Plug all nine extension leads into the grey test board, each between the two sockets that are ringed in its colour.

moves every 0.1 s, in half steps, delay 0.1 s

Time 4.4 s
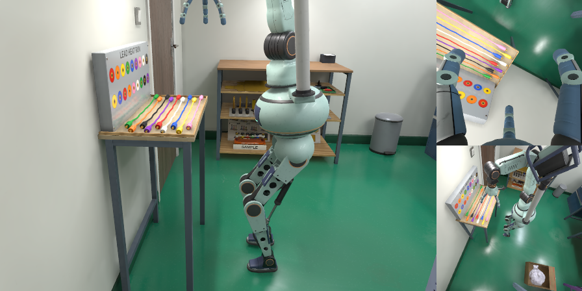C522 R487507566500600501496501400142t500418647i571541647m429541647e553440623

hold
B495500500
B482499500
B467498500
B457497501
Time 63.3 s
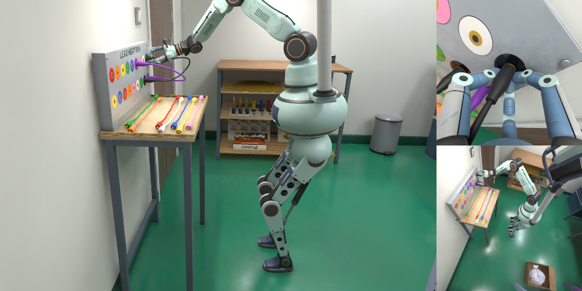C522 R411558700406534493486483597008t500477645i510507642m499501641e523479666

R516486491t500487501i515507504m477513505
R520484490t500488501i518508505m478513505
R528482489t500498501i510505503m487507503
R536474488502498499500t500505500i503502501m495503501
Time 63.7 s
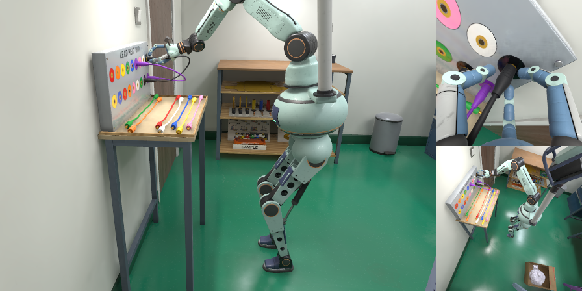C522 R415556698406534492486483597042t500464646i523514645m479512645e525475665

R527460493506496498500t500506500
R511450500512492497500
R495448498516488498500
R485448489518484497500t500504500i497498500m503498500
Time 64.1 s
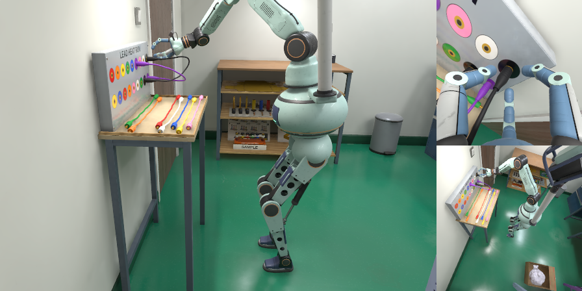C522 R420548696407535491483478596046t500469646i527516646m474515646e531468662

R483452457518478497500
R487456425517474495500t500504500i497498500m503498500
R489464405517472495500t500501500i499499500m500500501
R493474393517468495500t500506498i492495497m508496497
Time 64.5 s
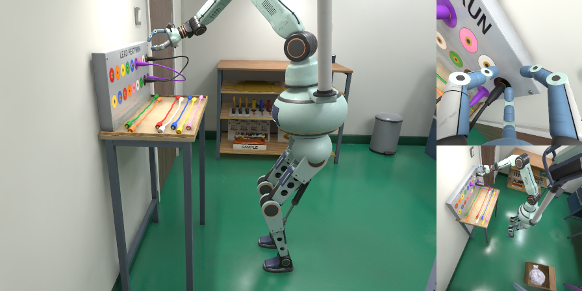C522 R417537688410540482467466588039t500472646i524514646m476513646e534464658

R495488387515466494500t500502500i498499500m502499500
R495502387512468493500t500509497i489494496m512493495
R495514392510470494500t500499502i502501502m498501502
R496522396510470494500t500507498i491495496m509495496
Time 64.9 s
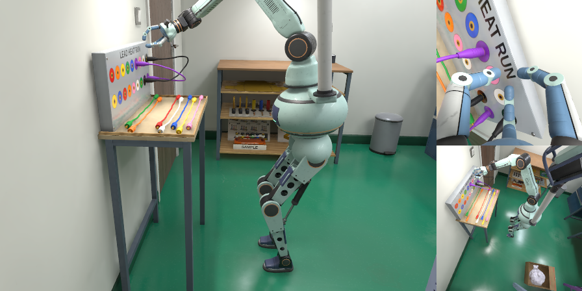C522 R416534663418547466446458573029t500477645i520511645m481511645e534460650

R499532401509470494500t500496502i505503503m494504503
R498540406507472495500
R500548409507474495500m493504503
R501556413507476495500i503502501
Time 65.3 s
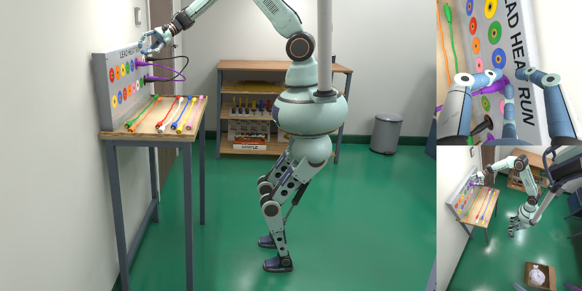C522 R415541640429553453430456557028t500477646i519511646m481511646e530462645

R503564417504476494500
R503566421502478495500
R505574418505478496500
R505578418505478496500
